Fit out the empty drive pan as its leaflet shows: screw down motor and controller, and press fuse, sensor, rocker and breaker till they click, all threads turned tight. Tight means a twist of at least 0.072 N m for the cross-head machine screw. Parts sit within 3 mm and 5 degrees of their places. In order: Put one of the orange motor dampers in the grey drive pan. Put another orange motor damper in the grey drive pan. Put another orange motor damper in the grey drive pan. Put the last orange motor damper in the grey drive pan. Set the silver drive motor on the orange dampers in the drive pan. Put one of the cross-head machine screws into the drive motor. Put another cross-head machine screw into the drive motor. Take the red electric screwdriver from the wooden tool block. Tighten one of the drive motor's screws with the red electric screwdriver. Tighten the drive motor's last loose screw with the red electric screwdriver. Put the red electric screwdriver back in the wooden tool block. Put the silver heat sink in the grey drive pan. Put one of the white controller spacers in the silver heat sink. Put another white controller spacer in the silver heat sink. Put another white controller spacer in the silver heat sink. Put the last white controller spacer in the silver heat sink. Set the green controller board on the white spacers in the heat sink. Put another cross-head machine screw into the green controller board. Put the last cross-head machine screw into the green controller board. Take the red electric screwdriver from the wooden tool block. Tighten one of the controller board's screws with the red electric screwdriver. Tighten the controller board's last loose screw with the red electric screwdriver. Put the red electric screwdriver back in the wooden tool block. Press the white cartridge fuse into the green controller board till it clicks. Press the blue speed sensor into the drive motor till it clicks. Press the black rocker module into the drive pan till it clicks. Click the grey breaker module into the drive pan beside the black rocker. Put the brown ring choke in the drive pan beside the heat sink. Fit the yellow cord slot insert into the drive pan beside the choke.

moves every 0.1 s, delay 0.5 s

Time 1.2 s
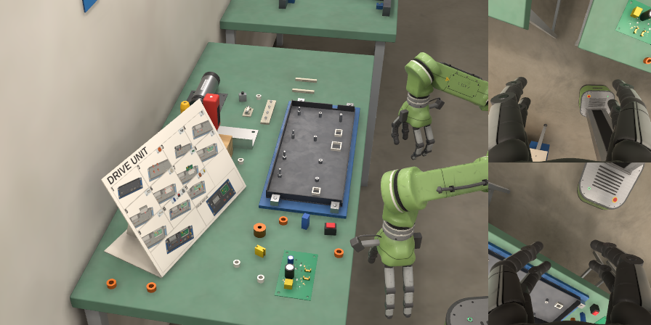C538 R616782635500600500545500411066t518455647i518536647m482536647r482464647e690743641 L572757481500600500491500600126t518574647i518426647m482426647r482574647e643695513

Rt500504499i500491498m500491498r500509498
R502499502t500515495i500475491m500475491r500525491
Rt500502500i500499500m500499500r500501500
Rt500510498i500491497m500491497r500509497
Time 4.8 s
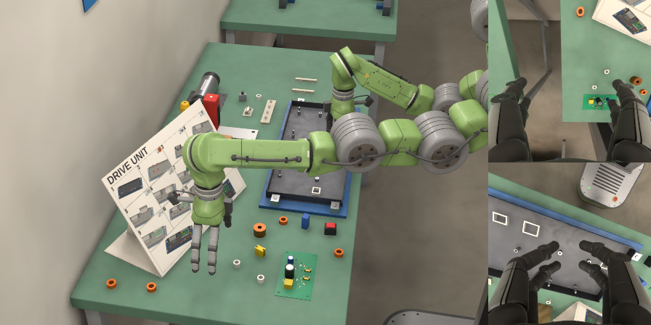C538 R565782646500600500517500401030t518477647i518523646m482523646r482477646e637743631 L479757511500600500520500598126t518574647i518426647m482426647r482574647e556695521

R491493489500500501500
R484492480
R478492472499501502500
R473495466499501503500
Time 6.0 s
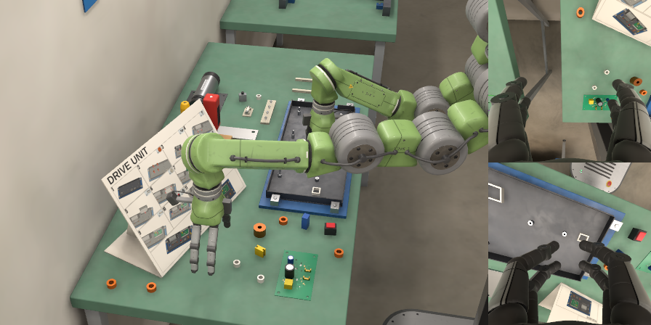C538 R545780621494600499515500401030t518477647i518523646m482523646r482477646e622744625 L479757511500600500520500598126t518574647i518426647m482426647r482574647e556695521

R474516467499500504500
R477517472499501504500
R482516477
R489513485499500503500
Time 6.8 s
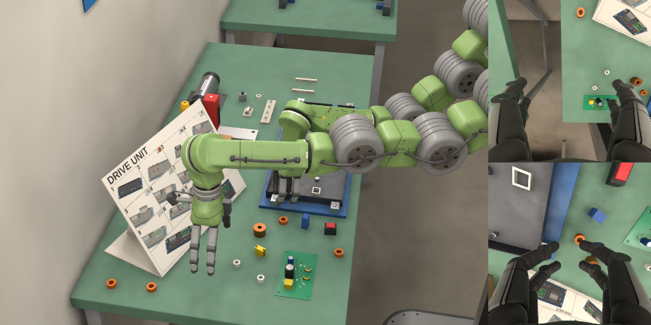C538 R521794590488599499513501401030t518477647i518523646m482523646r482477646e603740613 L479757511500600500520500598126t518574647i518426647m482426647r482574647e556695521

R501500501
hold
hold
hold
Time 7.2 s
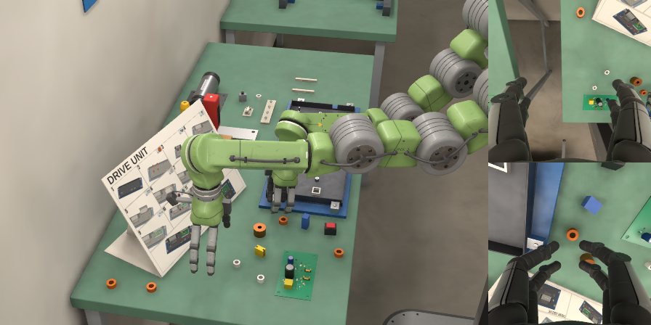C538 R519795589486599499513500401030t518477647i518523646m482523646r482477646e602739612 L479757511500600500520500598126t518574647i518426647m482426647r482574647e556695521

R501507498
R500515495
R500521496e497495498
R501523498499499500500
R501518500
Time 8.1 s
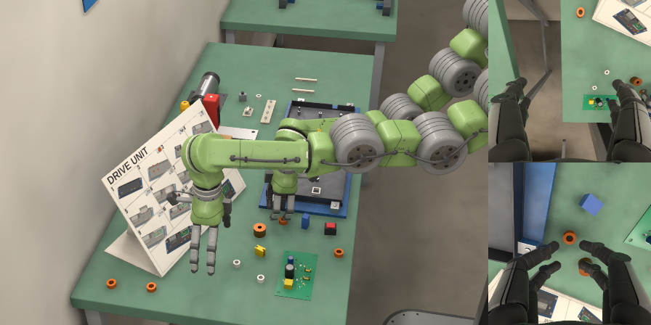C538 R519803587487599498514500401030t518477647i518523646m482523646r482477646e601738611 L479757511500600500520500598126t518574647i518426647m482426647r482574647e556695521

hold
hold
hold
hold
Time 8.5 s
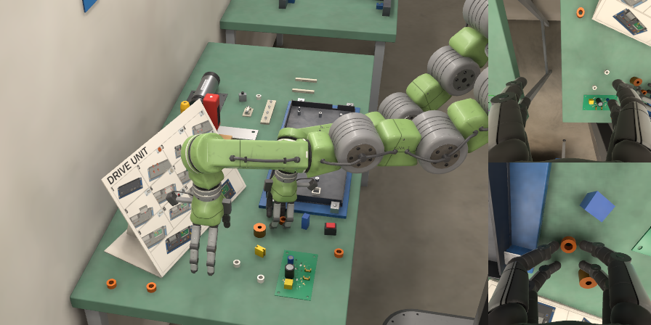C538 R519807587487599498514500401030t518477647i518523646m482523646r482477646e601738611 L479757511500600500520500598126t518574647i518426647m482426647r482574647e556695521

hold
R501502502500500501500
hold
Ri500500501
Rt500505500i500496500m500495500r500505500
hold
Ri500495500m500495500
Rt500506500i500495500m500495500r500505500
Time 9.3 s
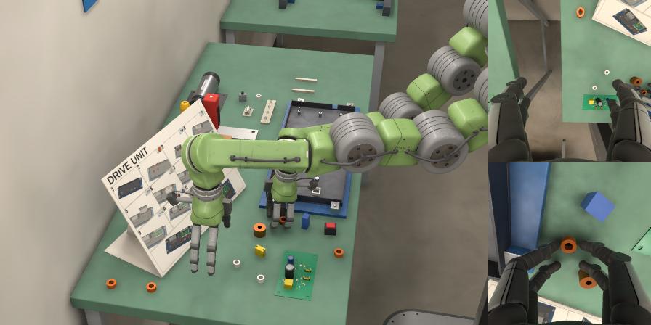C538 R519807587486599498514500401030t519477646i518523646m482523646r482477646e602739611 L479757511500600500520500598126t518574647i518426647m482426647r482574647e556695521

Ri500495500m500495500r500505500
Rt500506500i500495500m500495500r500505500
Rt500507499i500495500m500495500r500505500
Rt500503499i500498500m500499500r500501500
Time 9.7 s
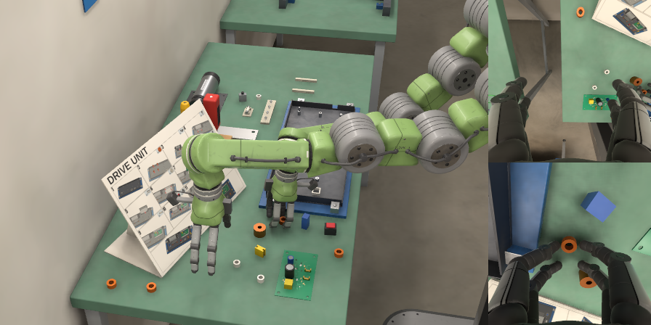C538 R519807588486599498514500401026t519480647i518521646m482518646r482481646e601739611 L479757511500600500520500598126t518574647i518426647m482426647r482574647e556695521

Rt500507497i500493497m500495498r500505498
Rt500510496i500488496m500491496r500509496
Rt500512496i500487495m500489495r500511495
hold
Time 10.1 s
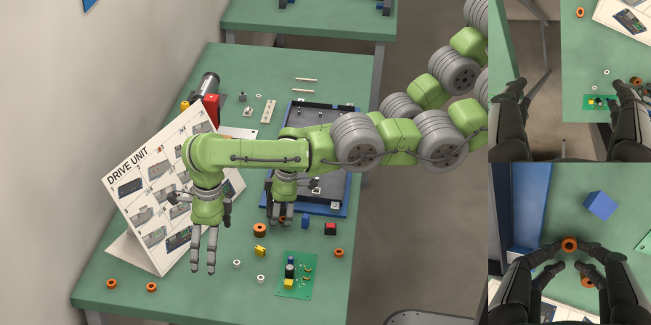C538 R518807588486599498514500401021t519481648i518518647m482513647r482486647e601738611 L479757511500600500520500598126t518574647i518426647m482426647r482574647e556695521

Ri500488495
hold
hold
R503497499
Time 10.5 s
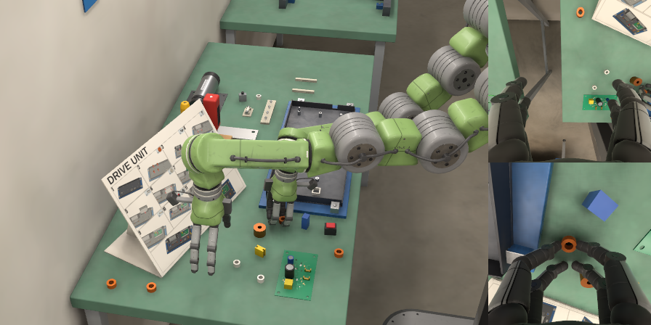C538 R518807588486599498514500401018t519482647i518516646m482507644r482493644e601738611 L479757511500600500520500598126t518574647i518426647m482426647r482574647e556695521

R503490499
R501478501
R503472504t500508497i500491497m500498499r500502499
R507469515t500507498i500492498m500499500r500501500
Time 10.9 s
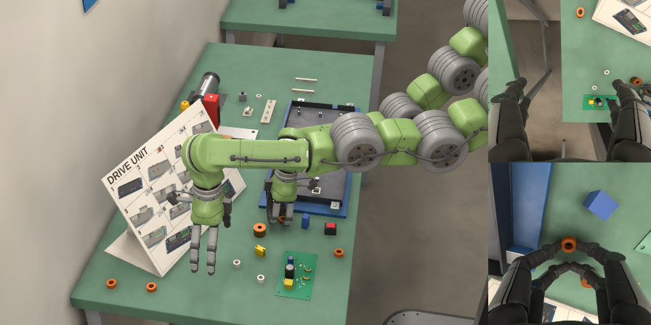C538 R518807588486599498514501401018t519482647i518516646m482506644r482494644e601738611 L479757511500600500520500598126t518574647i518426647m482426647r482574647e556695521

R513471528500499499500t500508497i500490497m500498499r500502499
R518478538500498499500i500488496m500496499r500503499
R520486544t500509496i500487495m500495498r500505498
R521491546501500498500t500510496i500485494m500494497r500506497
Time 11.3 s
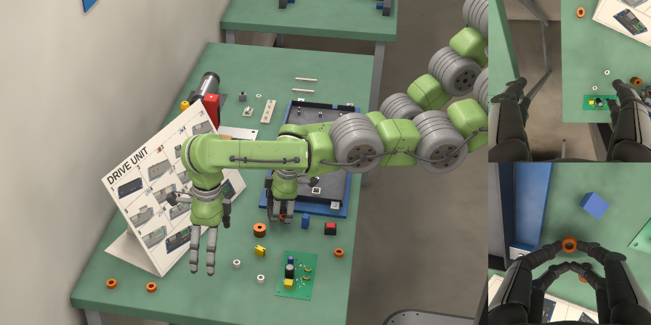C538 R519801587486599498514500401017t519483647i518517646m482506644r482494644e603739612 L479757511500600500520500598126t518574647i518426647m482426647r482574647e556695521

R522493546
R523495546
R523496546501501499500i500486495
R523498546
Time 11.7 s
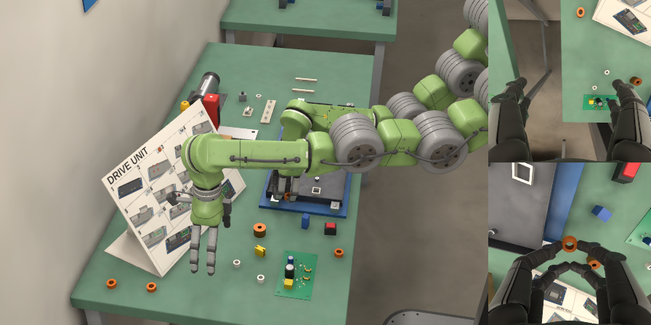C538 R524791600485599497516500401018t519484647i518517647m482506644r482493644e610743619 L479757511500600500520500598126t518574647i518426647m482426647r482574647e556695521

R524502546501501498500
R525507546
R524511543501500500500
R522516536500500501500
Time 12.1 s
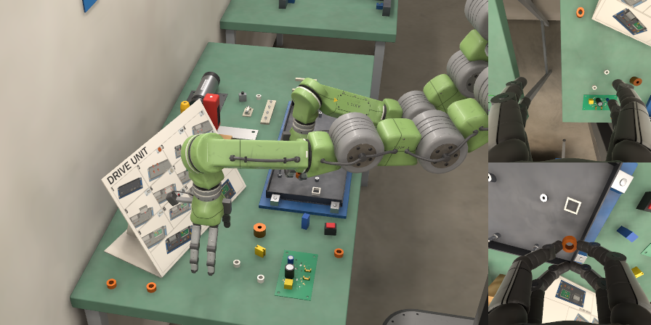C538 R533788620486599498516500401017t519484647i518517646m482506644r482494644e618746626 L479757511500600500520500598126t518574647i518426647m482426647r482574647e556695521

R519517528t500508497i500488496m500496499r500504499
R514514518500501501500i500489496m500498499r500502499
R508509510t500504499i500493498m500502501r500498501
R505505504
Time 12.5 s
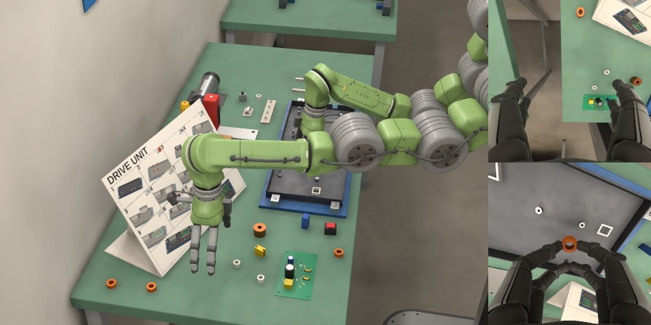C538 R543789639488599498515500401017t519484647i518517646m482506644r482494644e626749631 L479757511500600500520500598126t518574647i518426647m482426647r482574647e556695521

R502501502
hold
hold
hold
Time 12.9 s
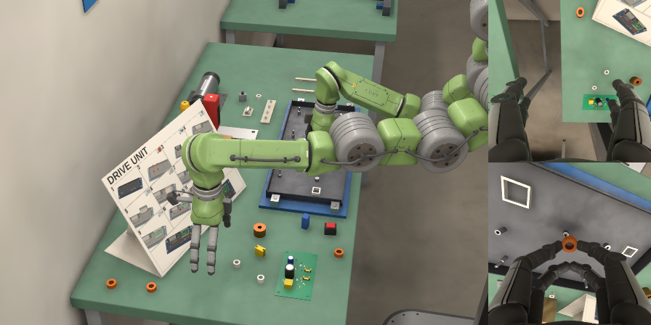C538 R550796650486599498514500401018t519484647i518517646m482506644r482493644e632751632 L479757511500600500520500598126t518574647i518426647m482426647r482574647e556695521

hold
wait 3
R501501500
R501503500
R500504501
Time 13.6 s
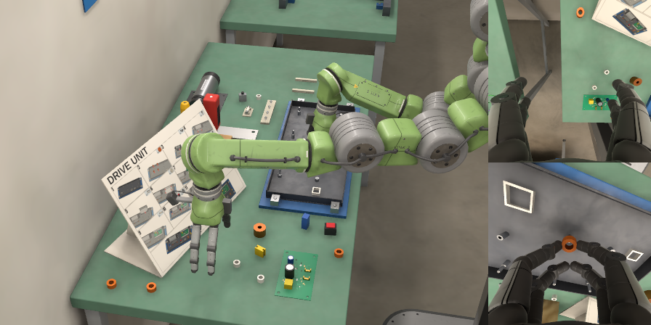C538 R551797650486599498514500401018t519483647i518517646m482508645r482492645e633751632 L479757511500600500520500598126t518574647i518426647m482426647r482574647e556695521

R500504501
R500505500
R500505500
R501504500
R501504500
R501504500
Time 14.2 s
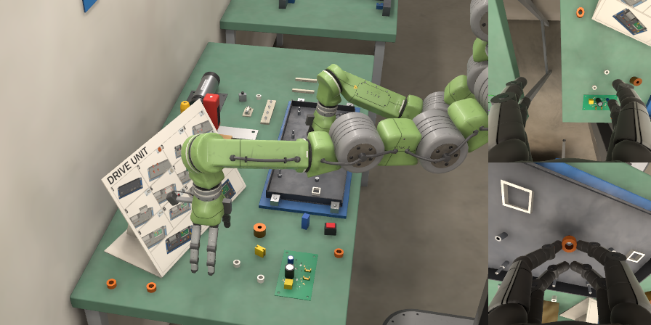C538 R550798650486599498514500401018t519483647i518517646m482508645r482492645e633751632 L479757511500600500520500598126t518574647i518426647m482426647r482574647e556695521

R501505501
R501505501t499506498
R501504500
R501503500
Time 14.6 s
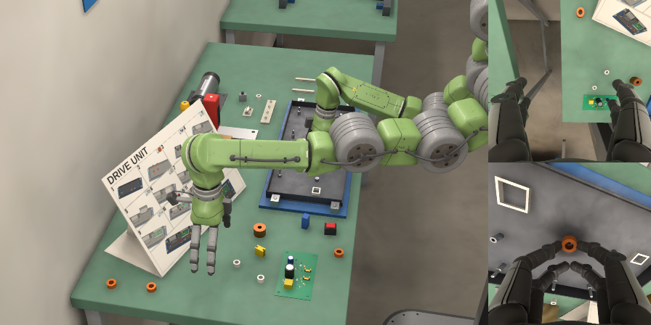C538 R550800650486599498514500401018t519483647i518517646m482508645r482492645e633752632 L479757511500600500520500598126t518574647i518426647m482426647r482574647e556695521

hold
hold
Rt500504499i500494499m500499500r500501500
Rt500501500i500498500m500499500r500501500
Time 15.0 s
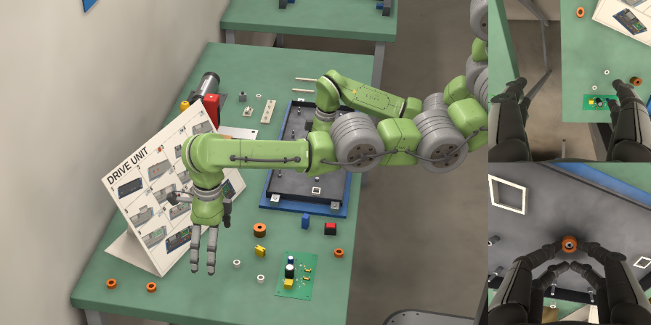C538 R550803650486599498514500401018t518483647i518517646m482508645r482492645e633752632 L479757511500600500520500598126t518574647i518426647m482426647r482574647e556695521

Rt500499500i500501500m500501500r500499500
Rt500499500m500502500r500498500
Rt500498500i500502500m500503500r500497500
Rt500497500i500503500m500503500r500497500
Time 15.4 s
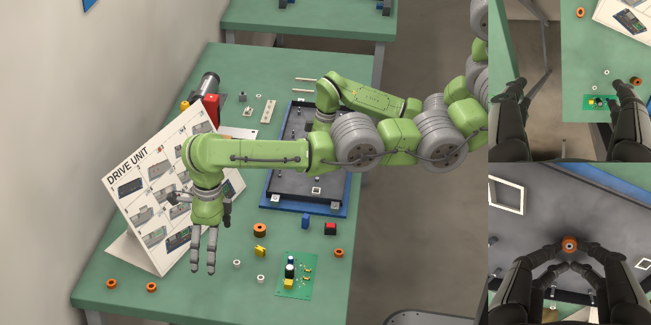C538 R550803650486599498514500401018t518483647i518517647m482508645r482492645e633752632 L479757511500600500520500598126t518574647i518426647m482426647r482574647e556695521

Rt500494500i500506500m500508501r500492501
Rm500510501r500491501
Rt501496500i500506500r500492502
Rm500506501r500495501
Rt501499499r500497501
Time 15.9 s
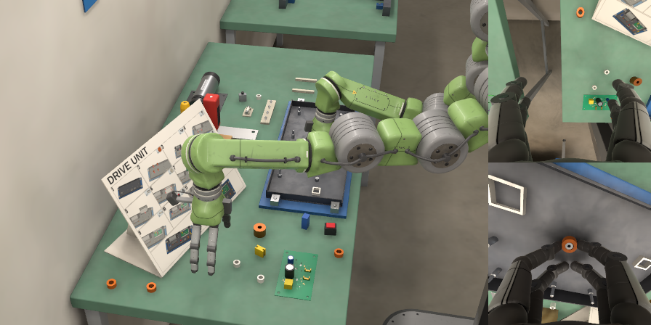C538 R550803650486599498514500401022t518481647i518519647m482510645r482490645e633752632 L479757511500600500520500598126t518574647i518426647m482426647r482574647e556695521

Ri500502500r500498500
Ri500501500
Rt500504500i500495499m500495499r500505499
Rt499508499i500489498m500490497r500510497
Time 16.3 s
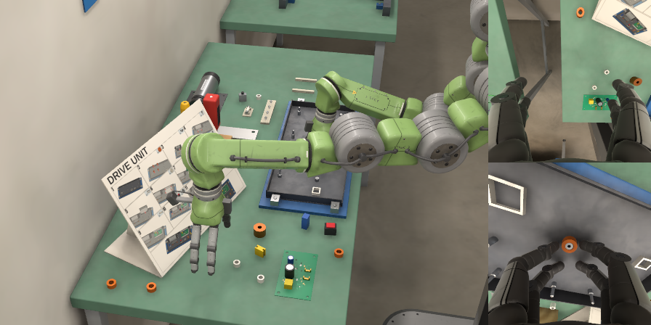C538 R550803650486599498514500401032t518476647i518524646m482519646r482481646e633752632 L479757511500600500520500598126t518574647i518426647m482426647r482574647e556695521

R501499501t499510498i500486497m500487496r500513496 L502499501t500497500i500503500m500503500r500497500
R501493501t500499501i500500501m500505501r500495501 L504501503500498500500t500492500i500509500m500509500r500491500
R501485501i500504502 L506503506500495500500t500488500i500512500m500512500r500488500
R502476503500501500500t500496501i500505502 L510506509500492501500t500490500i500511500m500511500r500489500
R505470508500502499500 L513507511499488501500t500492500i500511500m500511500r500489500
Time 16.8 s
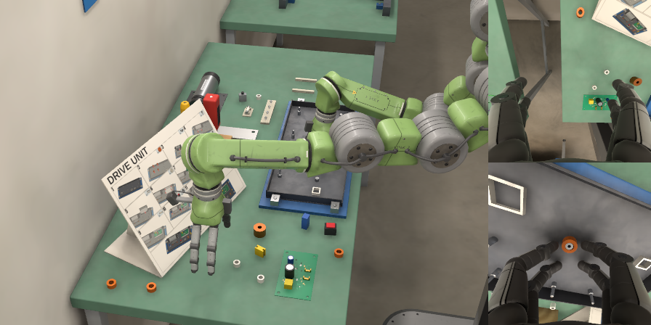C538 R550803650486599498514500401029t519478646i518523646m482519646r482481646e633752632 L479757511500600500520500598126t518574647i518426647m482426647r482574647e556695521

R511469522500506497500i500501500 L518510514499484500500t500494500i500511500m500511500r500489500
R517472535500511495500 L522510517499482500500t500495500i500511500m500511500r500489500
R520476544499513494500 L525511518500480500500t500494500i500511500m500511500r500489500
R521481546499513493500t500501500 L526511517500480499500t500493500i500511500m500511500r500489500
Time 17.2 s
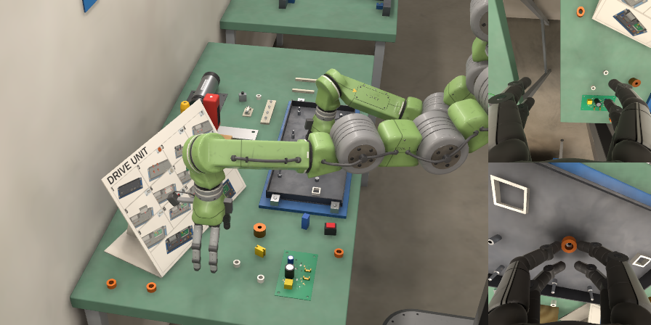C538 R550799651486599498514500401025t519479647i518520646m482519646r482481646e632751633 L480758513500600500515500599111t518564647i518437647m482437647r482563647e558698522

R520486544500513494500 L527511516500480498500t500492500i500511500m500511500r500489500
R518491538500512495500 L526511516500480498500t500491500i500512500m500512500r500488500
R513496527500508496500 L526512516501481499500t500491500i500512500m500512500r500488500
R508500517500505497500 L527512515501481499500t500491500i500512500m500512500r500488500
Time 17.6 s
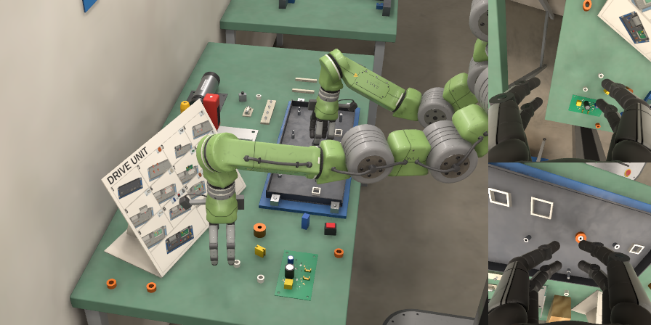C538 R555786661490600500502500400028t518478647i518522647m482521646r482479646e630747637 L488763519499600499491501600090t518555647i518450647m482450647r482550647e567709526

R505501507 L527511515501481498500t500491500i500512500m500512500r500488500
L527511515501482498500t500488500i500506500m500506500r500494500
R501500500 L527512514501482498500t500488500i500505500m500505500r500495500
L527512514501482498500i500502500m500502500r500498500
